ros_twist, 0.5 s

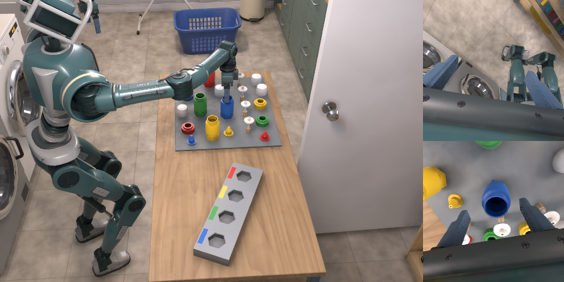R 612 -242 934, -1 -2 -100, 56 83 -2, 82. L 286 367 1076, 1 0 -100, 0 -100 0, 110. Base. Camera -242 -1437 2017, 40 62 -68, 84 -55 0

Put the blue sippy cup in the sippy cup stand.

right_twist: {linear: {x: 0.005, y: -0.001, z: -0.003}, angular: {x: 0.00, y: 0.00, z: -0.03}}
right_gripper: {position: 0.082}
left_twist: {linear: {x: 0.000, y: -0.001, z: 0.000}, angular: {x: 0.00, y: 0.00, z: 0.00}}
left_gripper: {position: 0.110}
cmd_vel: {linear: {x: 0.000, y: 0.000}, angular: {z: 0.000}}
